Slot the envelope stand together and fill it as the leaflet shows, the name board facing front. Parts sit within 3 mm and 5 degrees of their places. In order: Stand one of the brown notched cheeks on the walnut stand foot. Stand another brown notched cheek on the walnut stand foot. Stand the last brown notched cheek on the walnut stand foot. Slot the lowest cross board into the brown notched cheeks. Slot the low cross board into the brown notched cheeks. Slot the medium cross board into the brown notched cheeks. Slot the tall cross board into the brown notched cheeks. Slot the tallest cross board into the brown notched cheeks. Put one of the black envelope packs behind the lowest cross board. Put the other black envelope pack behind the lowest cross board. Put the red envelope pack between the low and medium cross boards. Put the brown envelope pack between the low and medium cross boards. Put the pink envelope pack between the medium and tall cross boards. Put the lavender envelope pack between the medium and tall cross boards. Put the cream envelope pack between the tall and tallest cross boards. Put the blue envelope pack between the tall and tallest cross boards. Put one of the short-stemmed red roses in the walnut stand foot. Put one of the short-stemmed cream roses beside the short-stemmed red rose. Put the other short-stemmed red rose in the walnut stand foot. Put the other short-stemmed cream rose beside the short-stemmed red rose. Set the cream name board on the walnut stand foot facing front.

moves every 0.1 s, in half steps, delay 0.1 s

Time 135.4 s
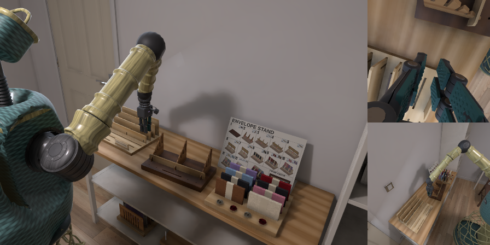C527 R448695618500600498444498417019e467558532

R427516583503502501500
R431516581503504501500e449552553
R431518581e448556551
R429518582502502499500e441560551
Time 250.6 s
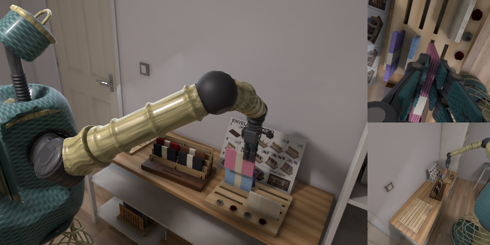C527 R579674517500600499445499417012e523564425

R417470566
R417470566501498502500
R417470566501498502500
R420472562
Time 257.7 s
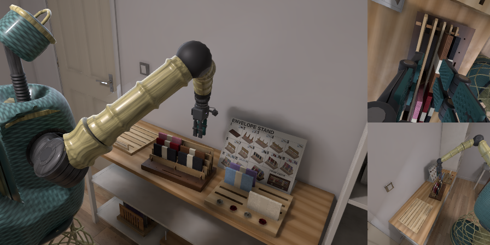C527 R529674567499600498448498415026e510554468

R590522456502502499500
R591522457499502498503
R589522458499502498500
R589522458e530536468
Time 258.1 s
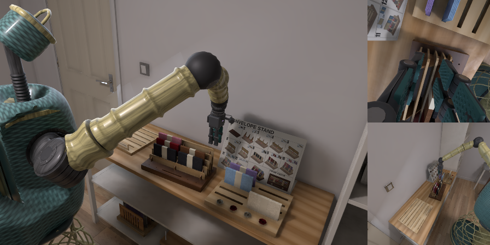C527 R549679557499600499446498416026e517560461

R590522456502502499500
R590522456
R591522457499502498500
R590522460499502498500
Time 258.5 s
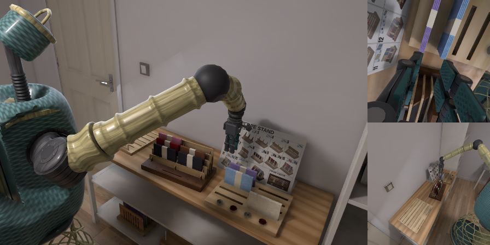C527 R568684547498600499445499416029e523568454

R588524461501502497500
R583530459502502499500e523548483
R562542468e520548491
R540552481499502498500e515542503
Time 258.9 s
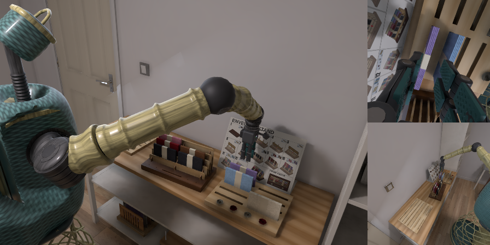C527 R587690538498600500444499417029e528578451

R517542493
R503526501
R498510501
hold
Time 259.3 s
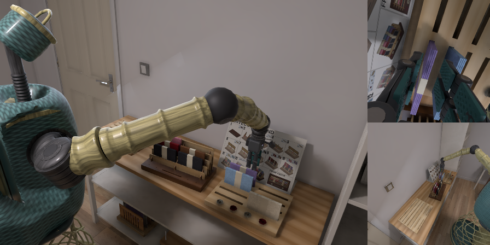C527 R593699536499600499443498418029e530584452

R498500501
hold
hold
hold
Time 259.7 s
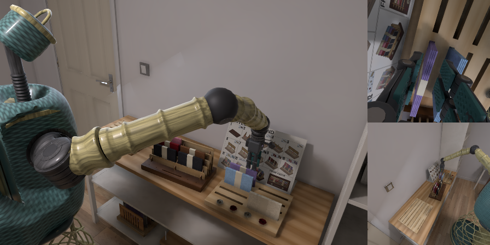C527 R593700536499600499443499418029e530585452

hold
R498498501
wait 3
R497512499
R499526498
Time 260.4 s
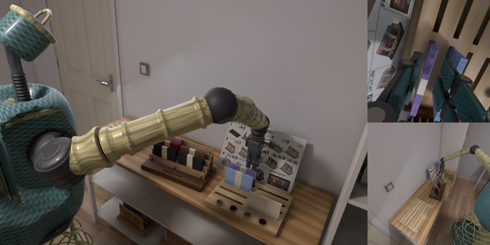C527 R593699536499600499443499418029e530584452

R499538498
R500544500
R500536500
R499524498
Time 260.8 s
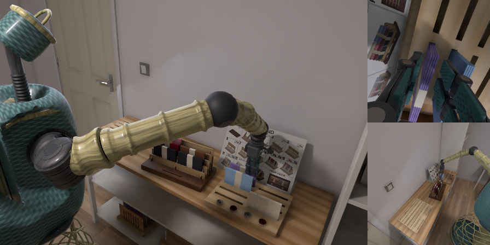C527 R593708536499600499443498418029e531588454

R497510499
hold
hold
R500498500502500499471
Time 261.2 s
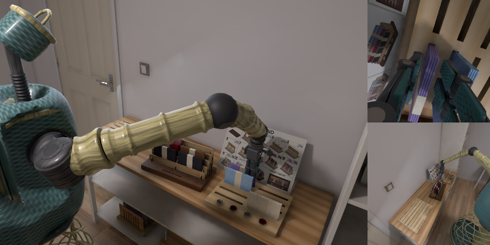C527 R593710535499600499443499418029e532590454

hold
hold
R498498501
hold
R498488501
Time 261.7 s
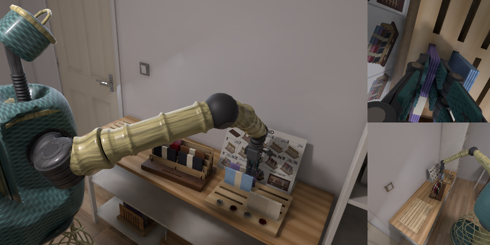C527 R593710535499600500443499418012e532590454

R500476500
R500462500
R498456501
R498460501
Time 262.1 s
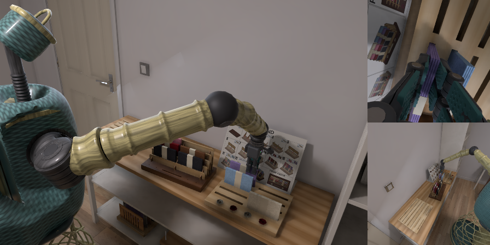C527 R593706535499600500443500418012e531587453

R497472499498500501500
R497486499
hold
hold
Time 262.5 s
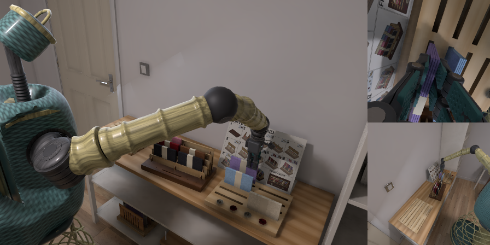C527 R593700535499600499443499418012e530584452

hold
R500482500e500496491
R500460500e497486486
R498430501e491468484
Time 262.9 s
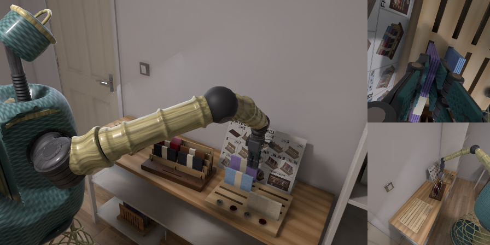C527 R593697535499600499443499418012e530583452

R491408505e484454484
R474398512e479444486
R454406520e475442488
R434422529500498500500
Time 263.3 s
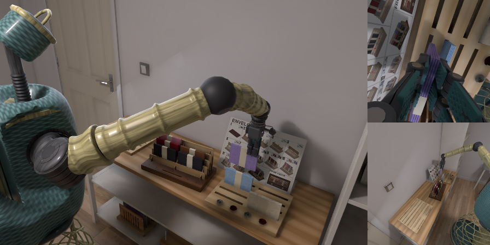C527 R589679537499600500443499418012e527574448

R417442536498496501500
R409454538
R406456540498498501500
R406458540501496502500e473458508
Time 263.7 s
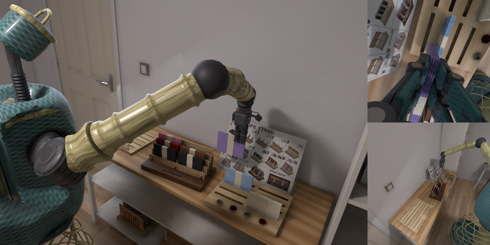C527 R572666544500600499445499417012e521562448

R406458540501496502500e473462508
R405458543501496502500e470462516
R403458544e468460520
R403460544498496501500e469462522
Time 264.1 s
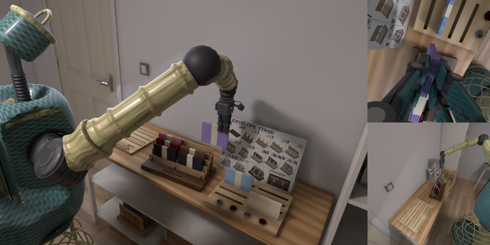C527 R552657553500600500447500415012e514552451

R409466538e470468523
R423494535e478480526
R439526526501498502500
R466552516
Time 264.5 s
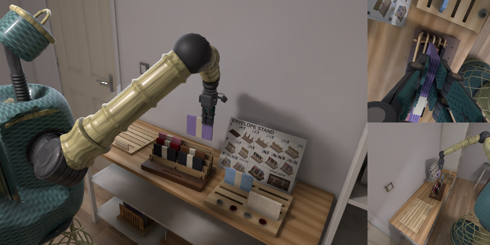C527 R534653561500600499449499414012e507545456

R485562506
R497550499
R500532500
R498514501
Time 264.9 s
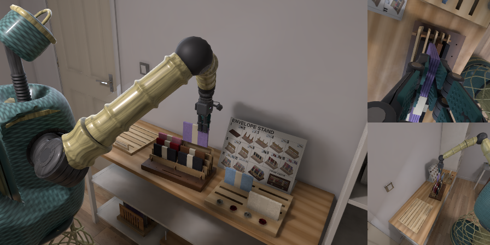C527 R531664562499600499449499414012e508548461

hold
hold
hold
hold
hold
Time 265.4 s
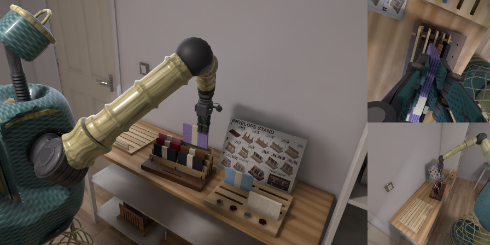C527 R531666563499600499449499414012e509549462

R500500500
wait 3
R500510500
R498522501
R498530501
R497530499
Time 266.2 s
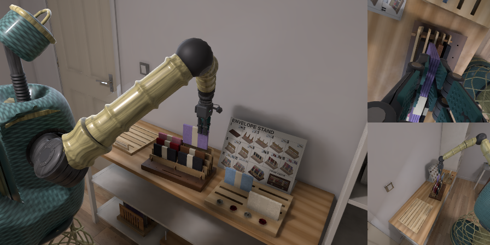C527 R531668563499600499449499414012e509550462

R499530498
R499526498
R500524500e509514504
R500524500e509514504
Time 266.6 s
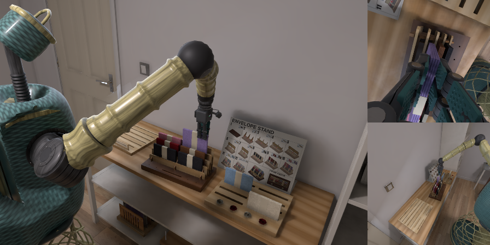C527 R531674562499600499449499414012e510552464

R500536500e508518511
R500548500e509522516
R500556500e511526519
R500554500e510524518
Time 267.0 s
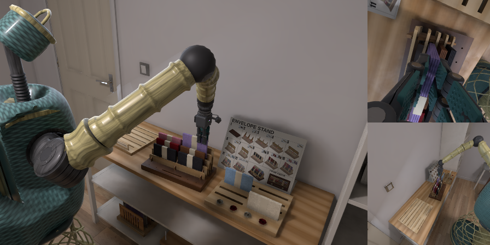C527 R531682562499600499449499414012e512556467

R497542499e508520514
R498526501
R498512501
hold
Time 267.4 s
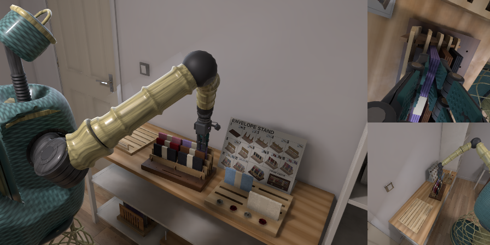C527 R531692562499600499449499414012e514561470

hold
hold
R499502498500500500511
hold
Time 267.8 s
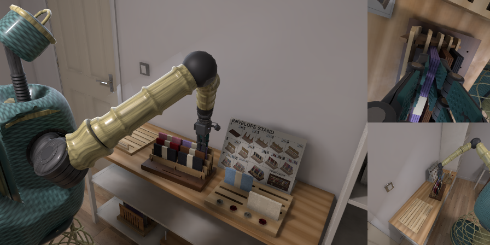C527 R531692563499600499449499414012e514561470

hold
hold
hold
hold
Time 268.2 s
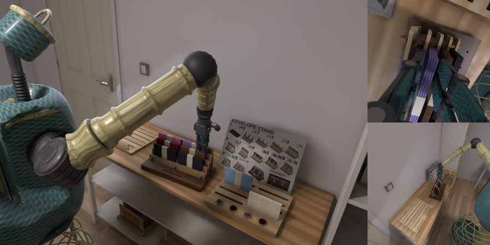C527 R531692562499600499449499414023e514561470

hold
hold
hold
hold
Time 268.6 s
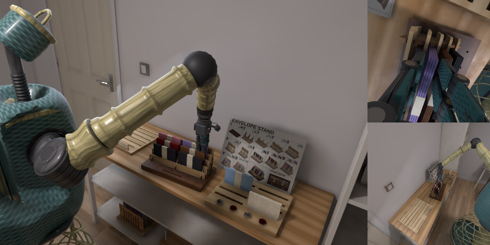C527 R531692562499600499449499414023e514561470

R498484501
R498464501
R500436500
R504416495
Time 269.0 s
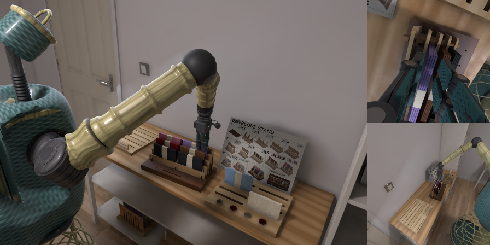C527 R531687562499600499449499414023e513559469

R519414481
R537430459e503476439
R554468441e515496435
R566502430500502500503e523510437
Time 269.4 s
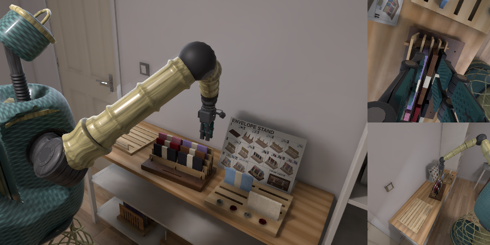C527 R536671556500600500449500414023e511552459

R569520426500502500503e525518441
R567522427499502498500e524518444
R566522425499502498500e522522445
R568522424e520522446
